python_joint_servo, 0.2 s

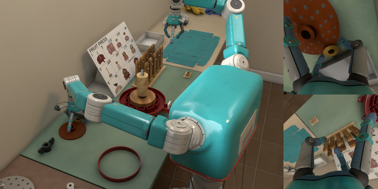R joints 137 83 -113 93 123 -97 7, 440 -383 1069, 0 0 -100, 92 40 0, 32, tips 0 -23 123, 92 0 112, 0 23 123, -96 0 108. L joints 95 31 -96 44 -70 77 49, 632 198 795, 0 0 -100, 94 33 0, 59, tips 0 36 123, 98 0 107, 0 -36 123, -101 0 104. Torso joints 316. Base. Camera -257 950 1760, 45 -67 -59, -83 -56 0
right.servo_j([2.399, 1.454, -1.979, 1.623, 2.140, -1.689, 0.120])
right.gripper.move(0.032)
right.move_thumb(0.000, -0.023, 0.123)
right.move_index(0.092, 0.000, 0.112)
right.move_middle(0.000, 0.023, 0.123)
right.move_ring(-0.096, 0.000, 0.108)
left.servo_j([1.665, 0.544, -1.678, 0.771, -1.229, 1.351, 0.854])
left.gripper.move(0.059)
left.move_thumb(0.000, 0.036, 0.123)
left.move_index(0.098, 0.000, 0.107)
left.move_middle(0.000, -0.036, 0.123)
left.move_ring(-0.101, 0.000, 0.104)
torso.move(0.316)
base.move(0.000, 0.000, 0.000)

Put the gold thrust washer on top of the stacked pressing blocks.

right.servo_j([2.400, 1.454, -1.979, 1.624, 2.139, -1.689, 0.120])
right.move_index(0.096, 0.000, 0.108)
right.move_middle(0.000, 0.023, 0.124)
left.servo_j([1.664, 0.539, -1.680, 0.766, -1.232, 1.350, 0.855])
left.move_thumb(0.000, 0.037, 0.123)
left.move_index(0.098, 0.000, 0.106)
left.move_middle(0.000, -0.035, 0.123)
